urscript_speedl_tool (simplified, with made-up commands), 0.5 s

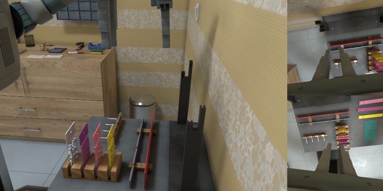R -89 145 634, 0 100 0, -35 0 -94, 20. L 79 187 825, 8 100 0, -11 1 -99, 24. Base. Camera 540, 0 42 91, 100 -1 0

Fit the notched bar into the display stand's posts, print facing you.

right: speedl(in_tool([0.021, -0.049, 0.130, 0.00, 0.01, 0.70]), a=5)
right: rq_move(214)
left: speedl(in_tool([-0.179, -0.134, 0.079, 0.00, 0.18, 0.00]), a=5)
left: rq_move(208)
set_base([0.000, 0.000, 0.000])
